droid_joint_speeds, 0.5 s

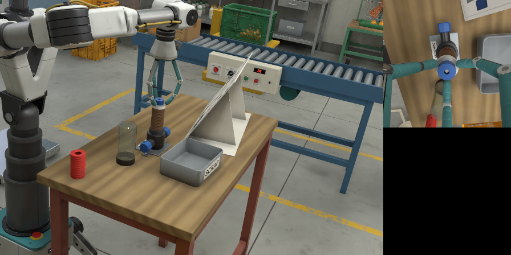R joints 113 11 -95 84 -72 91 -72, 484 105 176, 0 0 -100, 82 -58 0, 36, tips 0 -25 199, 21 12 199, -21 12 200. Torso joints 294. Camera 1107 -1084 704, -35 84 -41, 89 43 12

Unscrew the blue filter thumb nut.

[0.15, -0.01, -0.20, 0.02, 0.17, -0.15, 2.00, 0.79, 0.000, 0.000, 0.000, 0.000, 0.000, 0.000, 0.000, 0.000, 0.000, -0.003]
